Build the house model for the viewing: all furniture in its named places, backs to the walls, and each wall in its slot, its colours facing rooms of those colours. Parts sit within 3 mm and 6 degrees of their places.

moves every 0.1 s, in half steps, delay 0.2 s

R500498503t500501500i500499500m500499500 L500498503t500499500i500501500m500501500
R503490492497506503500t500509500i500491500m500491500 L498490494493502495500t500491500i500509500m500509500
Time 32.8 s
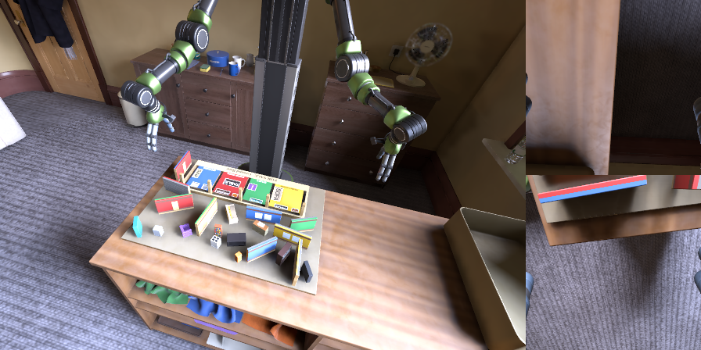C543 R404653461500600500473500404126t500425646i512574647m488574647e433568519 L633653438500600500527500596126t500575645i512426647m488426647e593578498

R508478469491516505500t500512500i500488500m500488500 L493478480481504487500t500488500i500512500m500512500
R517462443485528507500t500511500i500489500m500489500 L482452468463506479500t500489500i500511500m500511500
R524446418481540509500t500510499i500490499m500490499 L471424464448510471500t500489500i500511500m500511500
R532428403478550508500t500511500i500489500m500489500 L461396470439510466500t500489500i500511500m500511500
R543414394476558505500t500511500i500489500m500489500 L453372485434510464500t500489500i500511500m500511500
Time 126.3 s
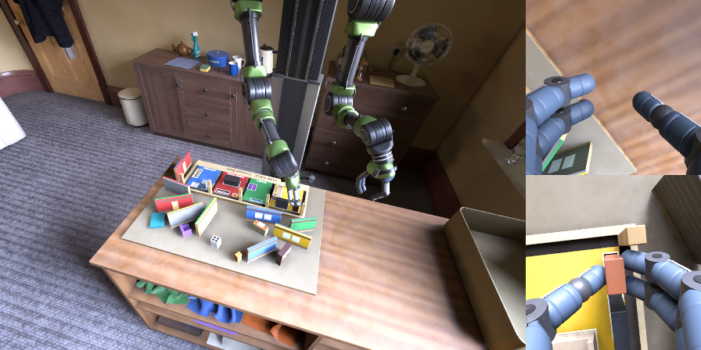C543 R549684411530594484473492404009t500488645i512514646m488514647e500603481 L608654399500600500564500424030t500524645i512477647m488477647e591617497

hold
hold
Rt500505498i500496498m500495498
Rt500500501i500499500m500499500
Rt500499500i500501500m500502500
Rt500497500i500503500m500503500
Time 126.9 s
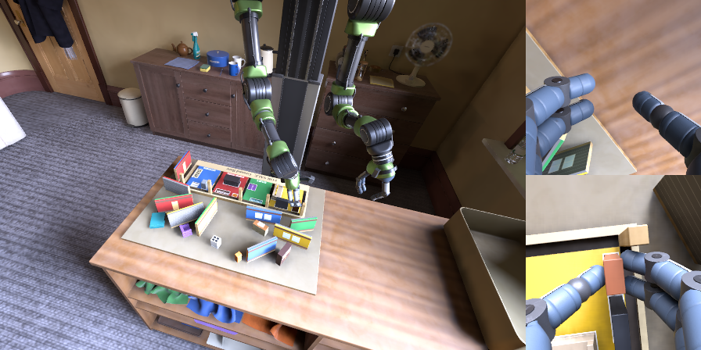C543 R549684411530594484473492404009t500487645i512514646m488513646e501603480 L608654399500600500564500424030t500524645i512477647m488477647e591617497

Rt500497499i500504500m500504500
Rt500496500i500504500m500504500
Rt500496500i500502500
hold
R498484501
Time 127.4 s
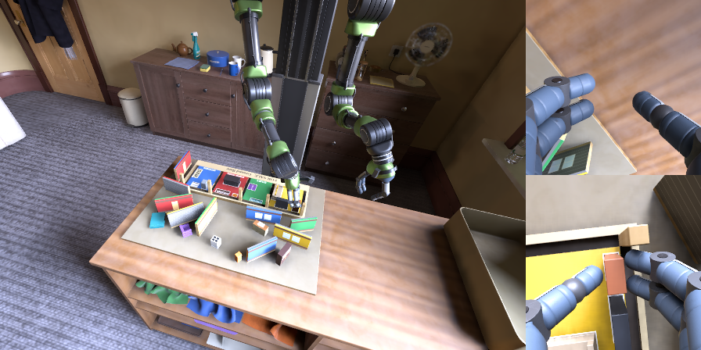C543 R549685411530594484473492404018t500482645i512518646m488518647e501603480 L608654399500600500564500424030t500524645i512477647m488477647e591617497

R497462503i500501500
R480436499501510502500t500499500i500502500m500501500
R449420494503528503500
R410424485504548507500t500499500
R377444480505566509500
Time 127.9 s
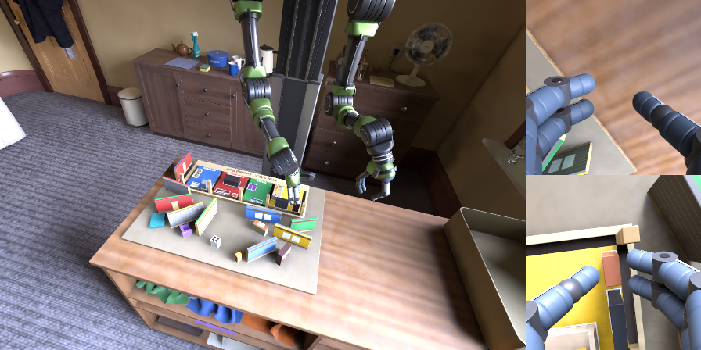C543 R547678410529594483471492405022t500480646i512519646m488519647e500604482 L608654399500600500564500424030t500524645i512477647m488477647e591617497

R353468474506582510500
R343484472508592509500
R341492469511598509500
R339496470512600508500
R341498469514600507500
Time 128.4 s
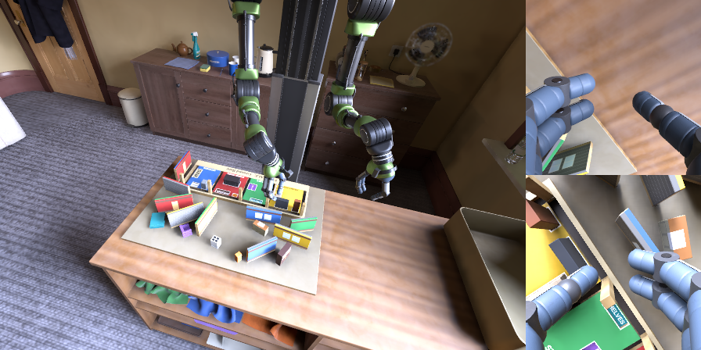C543 R522670405513596477429493430024t500479646i512520646m488520647e490609491 L608654399500600500564500424030t500524645i512477647m488477647e591617497

R339498470512600505500
R339498468514600504500
R339498468513600502500
R338498466513602499500
R336498467513602497500
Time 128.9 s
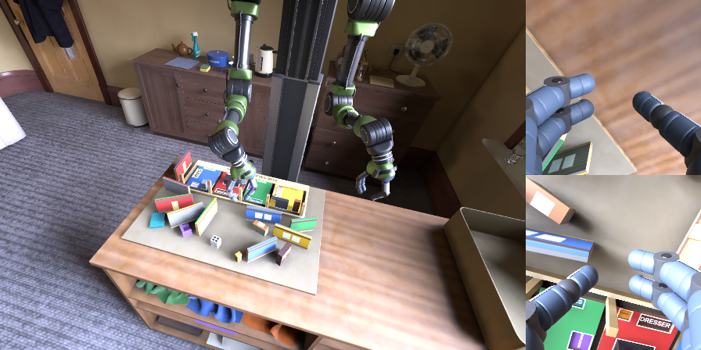C543 R489669398495599484401494492024t500479646i512520646m488520647e482610493 L608654399500600500564500424030t500524645i512477647m488477647e591617497

R336498467513600497500
R336498467512598495500
R341500469510592494500
R347504471508584493500
R370512475505570493500
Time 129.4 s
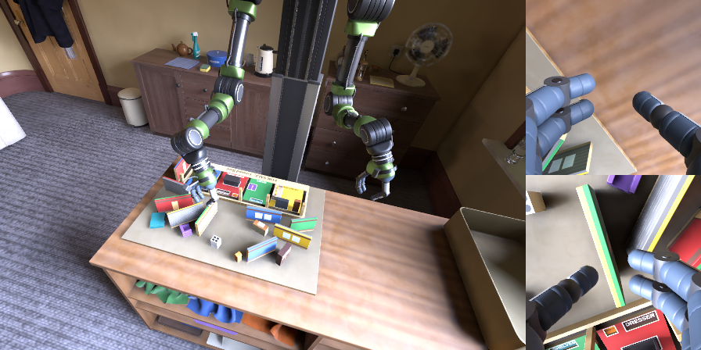C543 R456669392492600499418494557024t500479646i512520646m488520647e473606486 L608654399500600500564500424030t500524645i512477647m488477647e591617497

R401520483503554495500
R435522490503536497500
R468516496500520500500
hold
hold
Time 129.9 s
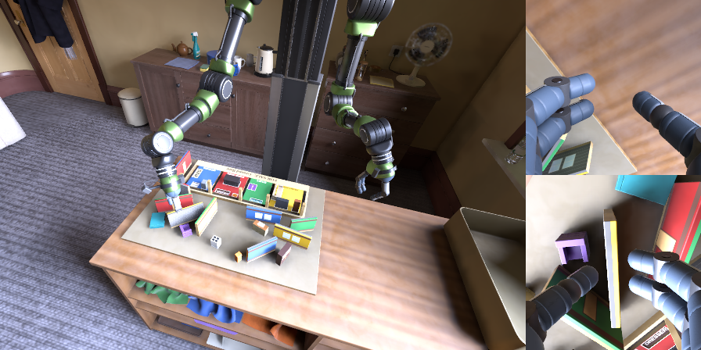C543 R434673387498600506449494586024t500479646i512520646m488520647e462599477 L608654399500600500564500424030t500524645i512477647m488477647e591617497

hold
R501498502500500500500
hold
hold
R503518503
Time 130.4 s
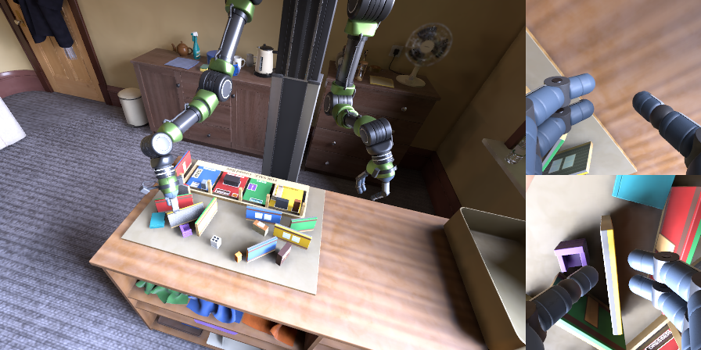C543 R433674387497600505451494587024t500479646i512520646m488520647e461599477 L608654400500600500564500424030t500524645i512477647m488477647e591617497

R504540502
R505554503
R503554500
R501536502
hold
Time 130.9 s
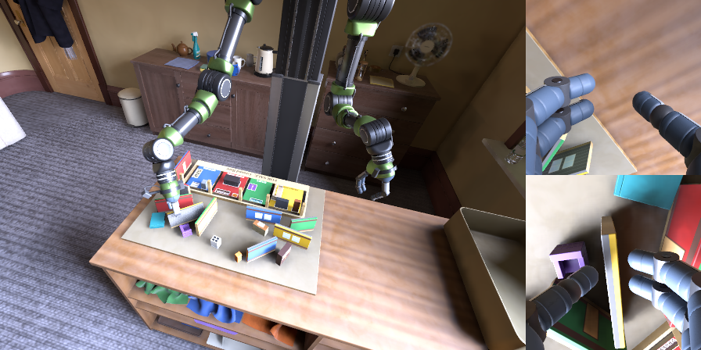C543 R433680387497600505451494587024t500479646i512520646m488520647e461597475 L608654400500600500564500424030t500524645i512477647m488477647e591617497

hold
Rt500504500i500497500m500496500
Rt500505500i500496500m500495500
Rt500505500m500495500
Rt500505500i500496500m500495500
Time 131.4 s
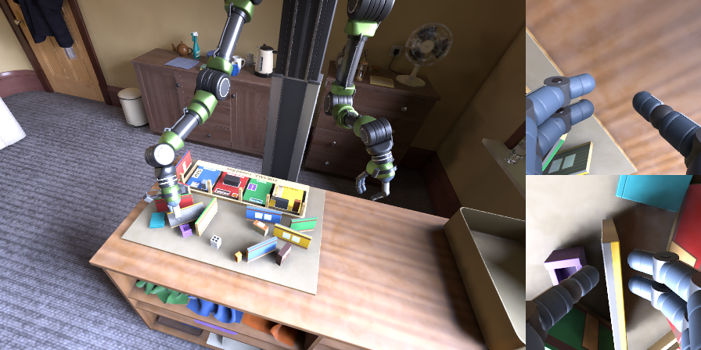C543 R433683387497600505451494587021t500481646i512519646m488518647e460596473 L608654400500600500564500424030t500524645i512477647m488477647e591617497

Rt500505500i500496500m500495500
Rt500505500i500496500m500495500
Rt500501500i500496501m500499500
Ri500499500
Rt500505498i500498499m500495498
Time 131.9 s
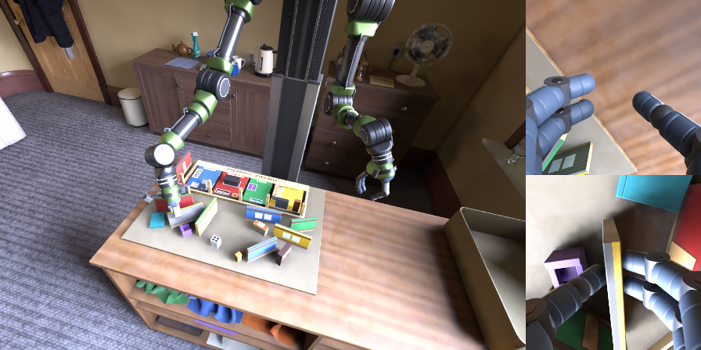C543 R433683387497600505451494587009t500487646i512514646m488513647e460596473 L608654399500600500564500424030t500524645i512477647m488477647e591617497

Rt500510496i500495497m500492497
Rt500513495i500493497m500490497
R501488502t500511495m500491496
R501476502i500492497
R500464503m500490496
R500460503
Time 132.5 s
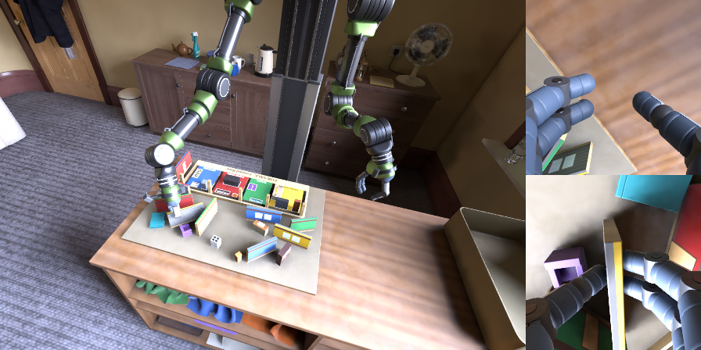C543 R433683387497600505451494587007t500488645i512513646m488512647e460596473 L608654399500600500564500424030t500524645i512477647m488477647e591617497

R501468504
hold
R501490502
hold
hold
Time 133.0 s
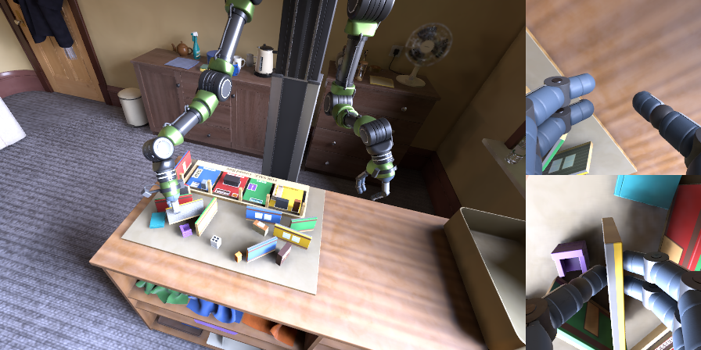C543 R433677387497600505451494587007t500488645i512513646m488512647e461598476 L608654400500600500564500424030t500524645i512477647m488477647e591617497

hold
R500472503
R505444503500494500500
R522422507500468500500
R544418514500438500500
R564430519500412500500
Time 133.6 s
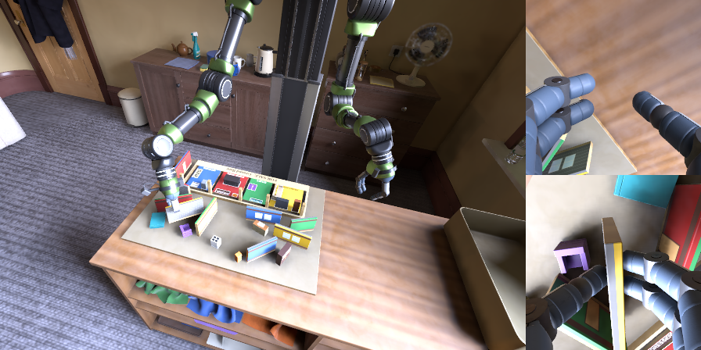C543 R433674387497600505450494587007t500488645i512513646m488512647e461599477 L608654399500600500564500424030t500524645i512477647m488477647e591617497

R578446522501396502500
R587464527497390503500
R589476532492388507500
R584482538484390512500
R576486545473394518500
